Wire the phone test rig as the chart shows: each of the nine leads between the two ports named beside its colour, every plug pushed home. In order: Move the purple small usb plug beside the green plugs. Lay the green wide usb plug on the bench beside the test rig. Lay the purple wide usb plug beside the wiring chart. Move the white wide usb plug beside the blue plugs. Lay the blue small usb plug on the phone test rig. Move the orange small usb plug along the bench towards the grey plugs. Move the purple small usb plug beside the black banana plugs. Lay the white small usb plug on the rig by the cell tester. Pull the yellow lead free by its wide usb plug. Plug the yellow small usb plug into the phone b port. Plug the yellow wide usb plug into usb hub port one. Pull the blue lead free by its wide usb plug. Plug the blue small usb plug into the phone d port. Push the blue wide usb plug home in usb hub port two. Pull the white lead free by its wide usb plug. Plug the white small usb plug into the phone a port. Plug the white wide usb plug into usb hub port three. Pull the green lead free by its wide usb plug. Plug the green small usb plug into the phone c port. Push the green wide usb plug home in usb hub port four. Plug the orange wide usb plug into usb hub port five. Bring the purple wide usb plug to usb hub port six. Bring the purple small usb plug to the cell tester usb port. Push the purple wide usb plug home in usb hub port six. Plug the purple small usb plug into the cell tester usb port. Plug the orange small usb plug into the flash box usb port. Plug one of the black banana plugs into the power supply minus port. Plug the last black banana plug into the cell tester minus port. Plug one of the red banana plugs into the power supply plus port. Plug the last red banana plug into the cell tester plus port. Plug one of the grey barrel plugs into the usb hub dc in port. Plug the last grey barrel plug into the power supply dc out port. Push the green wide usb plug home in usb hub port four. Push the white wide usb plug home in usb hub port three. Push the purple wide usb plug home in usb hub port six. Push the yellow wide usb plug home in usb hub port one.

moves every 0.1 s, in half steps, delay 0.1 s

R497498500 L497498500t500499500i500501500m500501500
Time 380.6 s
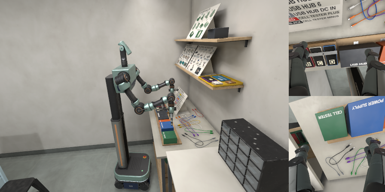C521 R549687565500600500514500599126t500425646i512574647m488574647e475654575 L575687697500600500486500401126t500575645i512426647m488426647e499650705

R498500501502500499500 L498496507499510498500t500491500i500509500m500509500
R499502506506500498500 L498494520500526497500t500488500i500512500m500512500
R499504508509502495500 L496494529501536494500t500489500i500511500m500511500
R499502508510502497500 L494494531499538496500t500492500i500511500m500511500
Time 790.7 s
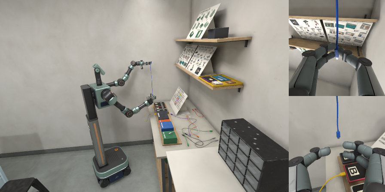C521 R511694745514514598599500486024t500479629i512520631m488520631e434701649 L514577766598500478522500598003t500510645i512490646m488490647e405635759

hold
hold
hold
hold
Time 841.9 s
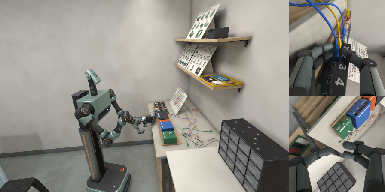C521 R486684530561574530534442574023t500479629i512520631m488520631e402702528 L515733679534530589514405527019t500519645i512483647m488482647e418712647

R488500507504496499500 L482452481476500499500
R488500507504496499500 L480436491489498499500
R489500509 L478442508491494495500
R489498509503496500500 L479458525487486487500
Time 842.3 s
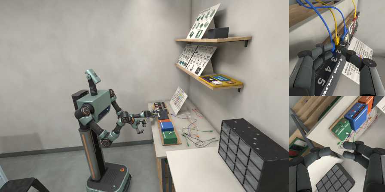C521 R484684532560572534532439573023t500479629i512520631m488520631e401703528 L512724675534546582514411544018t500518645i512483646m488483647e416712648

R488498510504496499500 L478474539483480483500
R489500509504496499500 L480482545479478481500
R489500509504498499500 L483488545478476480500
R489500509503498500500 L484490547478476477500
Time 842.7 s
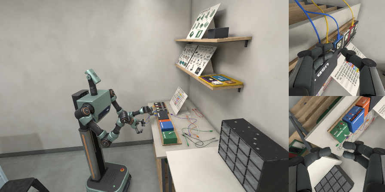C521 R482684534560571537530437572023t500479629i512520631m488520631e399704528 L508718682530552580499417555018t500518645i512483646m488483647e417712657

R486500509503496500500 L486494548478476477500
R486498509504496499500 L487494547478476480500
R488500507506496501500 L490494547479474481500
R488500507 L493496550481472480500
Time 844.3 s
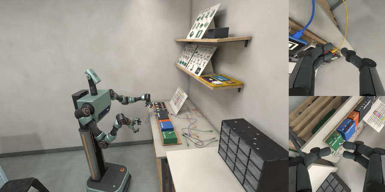C521 R473685542556566550524430567023t500479629i512520631m488520631e393708527 L500716720506580560415472545018t500518645i512483646m488483647e421684706

R487500506504496499500 L488486523487468487500
R487498506503496500500 L487484522487466487500
R488498507503496500500 L487482519487466487500
R486498509504496499500 L487482516485466489500
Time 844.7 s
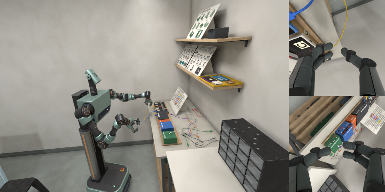C521 R470685543554565553522428566023t500479629i512520631m488520631e391709526 L498714725500585553404485525018t500518645i512483646m488483647e421676712

R485500507 L486482512487464490500
R485500504503498500500 L486480509488464489500
R487498506504496502500 L485480504487466490500
R487496506504496502500 L484480503488466492500
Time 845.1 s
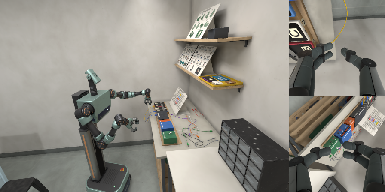C521 R468685545553564556520427565023t500479629i512520631m488520631e389710527 L495711728495590544400494501018t500518645i512483646m488483647e421669716

R485498507503496500500 L486478499488464492500
R487498506503496500500 L486478496488466492500
R490498503 L489484496492480496500
hold
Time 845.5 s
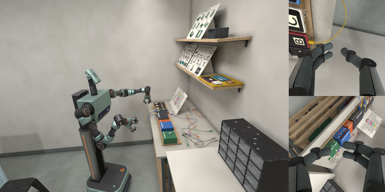C521 R466684547551563559519425564023t500479629i512520631m488520631e388710526 L493707728491594533403499476018t500518645i512483646m488483647e420662719

R497500500502500499500
R499500498 L497498500500500500500
hold
hold
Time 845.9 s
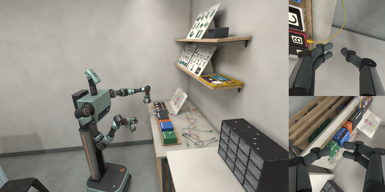C521 R465685547551562559519425563023t500479629i512520631m488520631e388710526 L493707728490594531404498473018t500518645i512483646m488483647e420661719

hold
R497498497
L496496498
R497498497
hold
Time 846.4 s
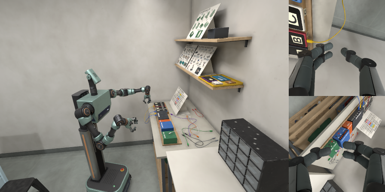C521 R465685547551562559519425563023t500479629i512520631m488520631e388710526 L493707728490594531404498473018t500518645i512483646m488483647e420661719

L496498498
hold
B500502497
B502507489
B505516477
B507525465
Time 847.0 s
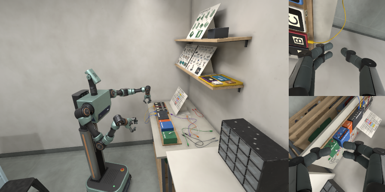C521 R465684546552562559519424563023t500479629i512520631m488520631e387710526 L494706727490594532403499474018t500518645i512483646m488483647e422661719

B509532455
B512539444
B515545435
B516548429
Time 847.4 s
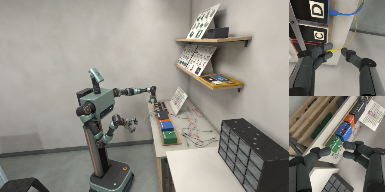C521 R465684544559562552527424560023t500479629i512520631m488520631e385710534 L517706719494594533401499487018t500518645i512483646m488483647e445662720

B517551425
B518553422
B519555419
B519554419
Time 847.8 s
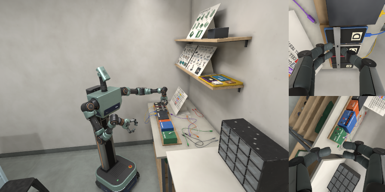C521 R465685539569562538539425552023t500479629i512520631m488520631e384710546 L553707699501594533400498508018t500518645i512483646m488483647e482662716

B518552422
B516549428
B514544435
B512539442
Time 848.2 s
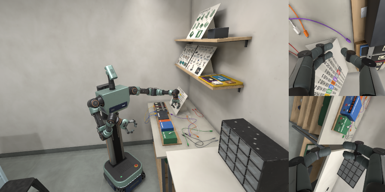C521 R463685535575562521550425542023t500479629i512520631m488520631e386710559 L585707670508594532405498530018t500518645i512483646m488483647e520662703

B510531454
B507524465
B505517475
B502509487
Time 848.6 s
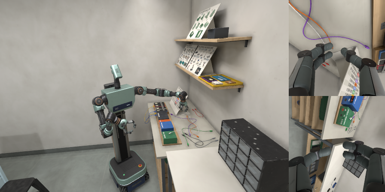C521 R461685532578562510556425535023t500479629i512520631m488520631e388710567 L602707648513594530410498544018t500518645i512483646m488483647e542661690

hold
hold
hold
hold
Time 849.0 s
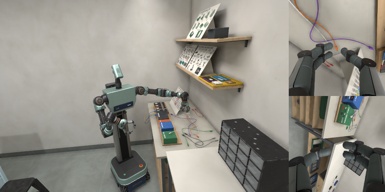C521 R460685531578562508557425533023t500479629i512520631m488520631e389710568 L604706645514594530411498546018t500518645i512483646m488483647e545661688

hold
L522514523500488500500m500501500
L544528547497478500500
L553536560494472499500
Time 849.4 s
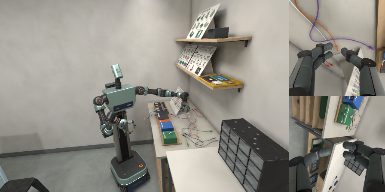C521 R461685531578562508557425533023t500479629i512520631m488520631e389710569 L605708646513594531410498543018t500518645i512483646m488483647e545662687

L553534560495474497500
L551534559493474495500
L552532556489474493500
L550534557488474489500
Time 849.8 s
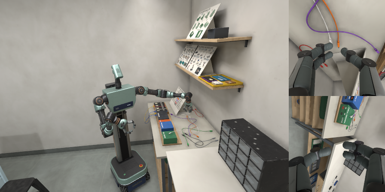C521 R461685531578562508557425533023t500479629i512520631m488520631e389710569 L617716659508596528403501524017t500518645i512483646m488484647e545664685

L548534554490476488500
L528520534494486492500
hold
L498498501500500497500
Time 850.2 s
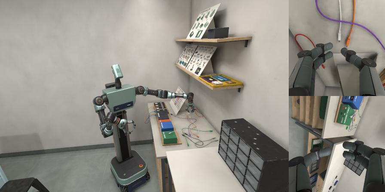C521 R461685532578562508557425533023t500479629i512520631m488520631e389710569 L627723669509597523401507508017t500518645i512483646m488484647e546665682

hold
hold
hold
hold
L497496500
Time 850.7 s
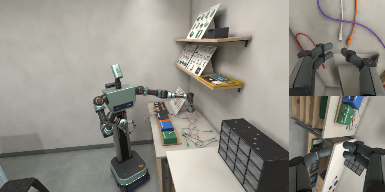C521 R461685531578562508557425533023t500479629i512520631m488520631e389710569 L627723669510597523401508508017t500518645i512483646m488484647e546665682

hold
L497496500
hold
hold
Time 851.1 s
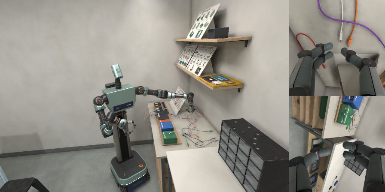C521 R461685531578562508557425533023t500479629i512520631m488520631e389710569 L627723669510597523401508508017t500518645i512483646m488484647e546665682

L492522496500498500500
L489548493499494498500
L488562492499492498500
L489560493500494500500
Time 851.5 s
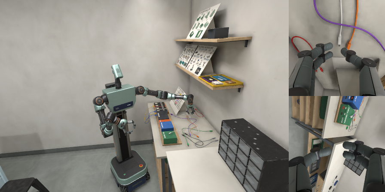C521 R461685531578562508557425533023t500479629i512520631m488520631e389710568 L626730668510597523401508506017t500518645i512483646m488484647e545667681

L492542494
L496524498
L496518501
L496516501
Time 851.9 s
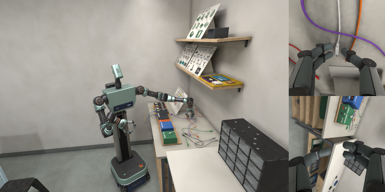C521 R461685531578562508557425533023t500479629i512520631m488520631e389710568 L625739667509597523400508504017t500518645i512483646m488484647e544671677

hold
hold
hold
L498500501t500496500i500503500m500504500
L497502500i500504500m500505500
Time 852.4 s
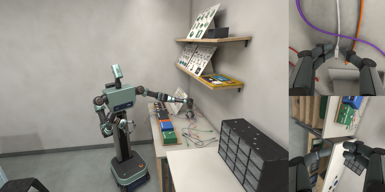C521 R461685531578562508557425533023t500479629i512520631m488520631e389710569 L625740667509597523400508504017t500518645i512483646m488484647e544672676

L497502500t500496500i500504500m500505500
Lt500496500i500504500m500505500
Lt500496500i500504500m500505500
L496502501t500496500i500504500m500505500
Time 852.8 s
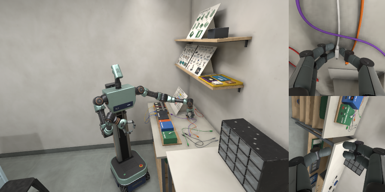C521 R460685531578562508557425533023t500479629i512520631m488520631e389710569 L625740667509597523400508504009t500513645i512486646m488489647e544672675

Lt500501500i500505500m500500499
Li500505500
Li500505500m500500499
Li500506500
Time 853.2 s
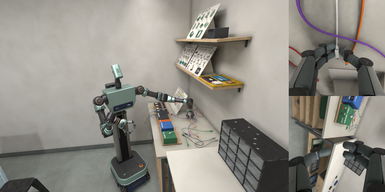C521 R461685531578562508557425533023t500479629i512520631m488520631e389710569 L625740667509597523400509504007t500513646i512488647m488489647e544672675

hold
Li500507499
Lt500494498i500505498m500504499
Lt500487494i500510495m500509496
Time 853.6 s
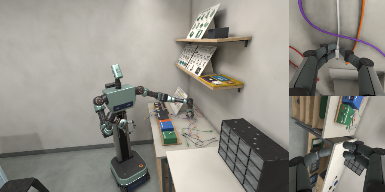C521 R461685531578562508557425533023t500479629i512520631m488520631e389710569 L626740667510597523400509504007t500514646i512491648m488489646e544672675

Lt500481491i500515493m500514494
Lt500482491i500515493m500514494
hold
hold
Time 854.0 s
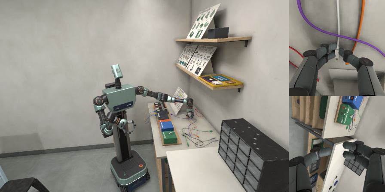C521 R461685531578562508557425533023t500479629i512520631m488520631e389710569 L626740667509597523400509504002t500511644i512492646m488491646e544672675

hold
L494500499
L494498499
L496494501
L496490501
L496486501t500485493i500513494m500512495
L496484501t500488495i500510496m500509496
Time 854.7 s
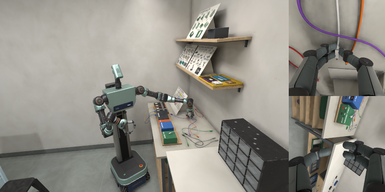C521 R461685531578562508557425533023t500479629i512520631m488520631e389710569 L625740666509597523400508504002t500511644i512492646m488491646e544672676

L498480501
L508480501500500497500
L523480499
L537484498499502493500
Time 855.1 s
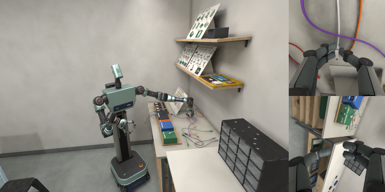C521 R461684531578562508557425533023t500479629i512520631m488520631e389710568 L626737667509597523400509504003t500511645i512492646m488491646e545671676

L547486494497506487500
L549486493496510477500t500486494i500512495m500511496
L548484492497512469500t500484493i500513494m500513495
L542484491497512466500t500483491i500515493m500514494
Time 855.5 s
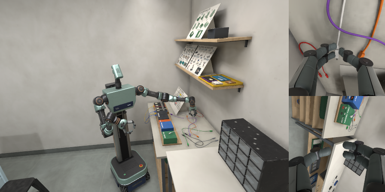C521 R461685531578562508557425533023t500479629i512520631m488520631e389710569 L636734665519596521402518507003t500511645i512492646m488490646e547669669

L535484489497512466500t500488494i500511495m500510495
L528484484499512464500m500510496
L523484484499512464500
L515482487499510464500
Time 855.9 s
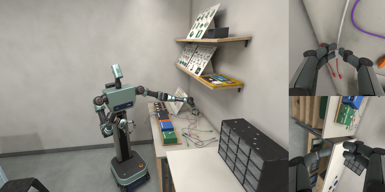C521 R461685531578562508557425533023t500479629i512520631m488520631e389710568 L645731663544588517410541516003t500511645i512492646m488491646e544671678

L512480490500510466500
L511476491500510466500
L512470490502510465500
L509468490505510465500
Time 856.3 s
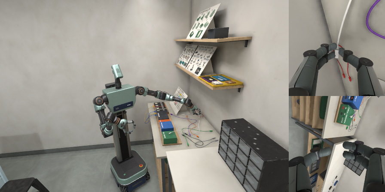C521 R461685531578562508557425533023t500479629i512520631m488520631e389710568 L649727660565574513425562522003t500511645i512492646m488490646e541670688

L508466488505510465500
L505464488504508468500
L504464489504506471500
L502466490504504471500
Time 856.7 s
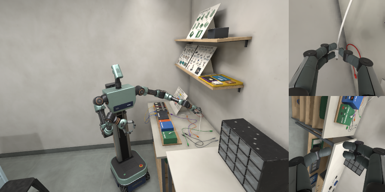C521 R461685531578562508557425533023t500479629i512520631m488520631e389710568 L652720657582556510444578529003t500511645i512492646m488490646e540667694

L499468490505504472500
L498468488506502476500
L495468488506500479500
L495468488505500481500
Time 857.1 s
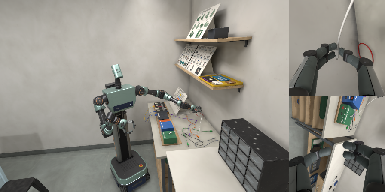C521 R461685531578562508557425533023t500479629i512520631m488520631e389710568 L653714655592539510460586533003t500511645i512492646m488490646e539668695

L494468489504500483500
L495470491504498489500
L496474493502498493500
L495480494502498496500
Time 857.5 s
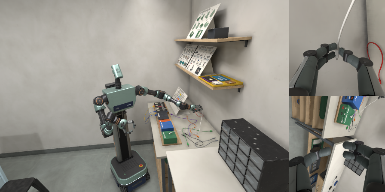C521 R461685531578562508557425533023t500479629i512520631m488520631e389710568 L653708652595528511470588536003t500511645i512492646m488490646e538669695

L495486497
L496490498502500499500
hold
hold
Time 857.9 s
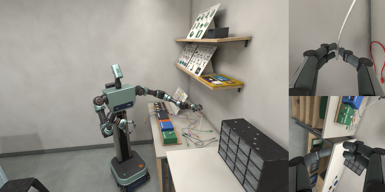C521 R461685531578562508557425533023t500479629i512520631m488520631e389710569 L652705651596526512471588537003t500511645i512492646m488490646e538669695

hold
hold
hold
hold
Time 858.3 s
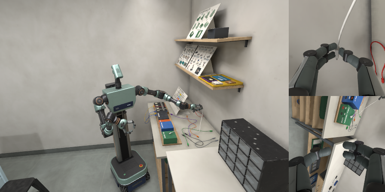C521 R461685531578562508557425533023t500479629i512520631m488520631e389710569 L652705651596526512471588537003t500511645i512492646m488490646e538669695

hold
hold
L497492500
L496486498502498499500
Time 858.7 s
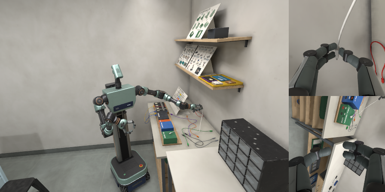C521 R461685531578562508557425533023t500479629i512520631m488520631e389710569 L652705651596526512471588537003t500511645i512492646m488490646e538669695

R494498499502502499500 L495480494502496499500
R494500499504502499500 L492476491502496499500
R494500499504502499500 L491470489503496500500
R496498498504502499500 L491464489503494503500
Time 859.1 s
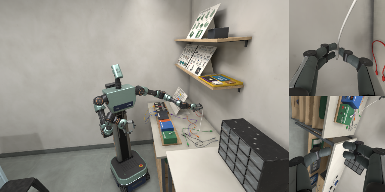C521 R460685531578562508557424532023t500479629i512520631m488520631e388710568 L652702650596526514471588537003t500511645i512492646m488490646e539669694

R496498498506504498500 L490458485502490506500
R496498498506504498500 L489452481502488509500
R493500498506504498500 L488448479503486513500
R493500498507506496500 L486442477503484519500
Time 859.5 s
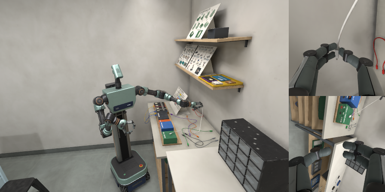C521 R460685531579561509557422527023t500479629i512520631m488520631e386711568 L651694647593529521465586537003t500511645i512492646m488490646e541668691

R493500498507506496500 L484442474504482523500
R493498498507506496500 L483440473505480525500t500487494m500511495
R493500495510506497500 L480436467508476525500
R493500495510508497500 L476434465509476526500t500485493i500513494m500512494
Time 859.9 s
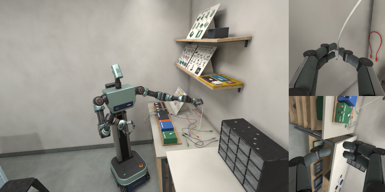C521 R459685530581559509556420521023t500479629i512520631m488520631e382711567 L648683642584543533447578533003t500511645i512492646m488490646e543673678

R492500496510508497500 L468432459511478522500t500483492i500514494m500514494
R492500496510506497500 L463432458514484517500t500482491i500515493
R492498496512506495500 L456434456515492511500t500484493i500513494m500513495
R493498498512508495500 L453436459515500503500t500486493i500512494m500512495
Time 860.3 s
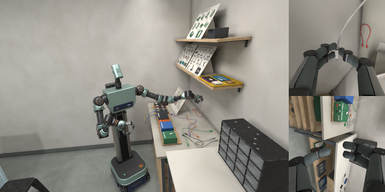C521 R459685529582556509555418512023t500479629i512520631m488520631e378711566 L642670634570553548430565530002t500511645i512493646m488491646e546673652

R493500498510508497500 L450442461516506494500t500488494i500511495m500510495
R493500498510508497500 L447444461515512490500m500510496
R492500496510508497500 L447448461517516489500t500486494i500512495m500512495
R492498496510506497500 L447448461518518485500t500484492i500513494m500513494
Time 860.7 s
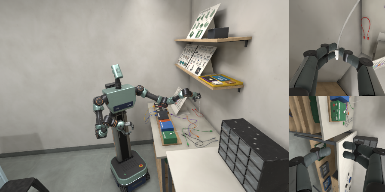C521 R458685528584553509554416502023t500479629i512520631m488520631e373711566 L632658625573546551433563539003t500511645i512493646m488491646e543674643

R492498496510506497500 L443446459520518483500t500482491i500515493m500514493
R493500495510508497500 L444446461522518482500
R493500495510508497500 L446444464521516485500
R492500496510506497500 L449444464523514486500m500514494
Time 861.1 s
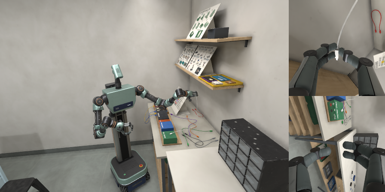C521 R457685527586551508552415493023t500479629i512520631m488520631e369711565 L621647616584531546446562557002t500511645i512493646m488491646e539680640

R492500496510506497500 L448442463522510489500t500487494i500510495m500510496
R492500496510508497500 L448444463520506493500t500486494i500512495m500511496
R493498495512508498500 L445444462519504497500t500488495i500510496m500510496
R493498495512508498500 L445446462518500500500
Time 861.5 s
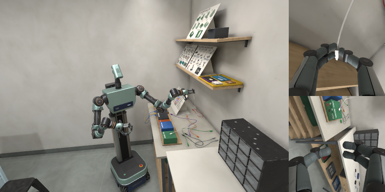C521 R456686526587549507549415483023t500479629i512520631m488520631e365710565 L611635608589518542455556570003t500511645i512493646m488490646e533683630

R493500495510508497500 L445446462518498503500
R492500496510506497500 L447446461517496504500
R492498496510506497500 L446442464515496506500
R492498496510508497500 L448442465516494507500
